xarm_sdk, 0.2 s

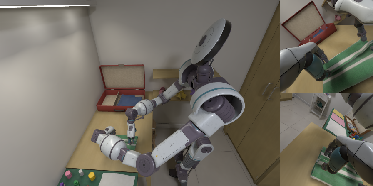R 500 11 53, 0 -8 -100, 13 99 -7, 34, tips 22 30 153, 30 84 155, 6 86 155. L 696 -15 56, -3 -17 -98, 13 98 -17, 35, tips 21 -30 153, 30 -85 155, 6 -86 154. Base. Camera 333 739 1056, 9 -82 -56, -100 -7 -6
right.set_servo_cartesian([500.5, 10.6, 53.2, -175.7, 0.5, 172.4])
right.set_gripper_position(246)
right.move_thumb(21.5, 30.4, 153.3)
right.move_index(29.8, 84.3, 154.8)
right.move_middle(5.8, 86.1, 154.7)
left.set_servo_cartesian([696.4, -14.9, 56.0, -170.0, -0.1, 172.4])
left.set_gripper_position(249)
left.move_thumb(21.2, -30.2, 153.1)
left.move_index(29.8, -84.8, 155.1)
left.move_middle(5.8, -86.0, 154.4)
base.move(0.0, 0.0, 0.0)

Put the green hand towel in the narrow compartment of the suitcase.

right.set_servo_cartesian([500.2, 4.7, 52.8, -171.3, 0.3, 172.4])
right.set_gripper_position(296)
right.move_thumb(21.5, 27.1, 153.3)
right.move_index(29.8, 88.6, 154.5)
right.move_middle(5.8, 88.9, 154.6)
left.set_servo_cartesian([695.3, -20.4, 53.9, -166.7, -0.2, 172.4])
left.set_gripper_position(297)
left.move_thumb(21.2, -27.2, 153.0)
left.move_index(29.8, -88.5, 154.8)
left.move_middle(6.0, -88.5, 154.6)
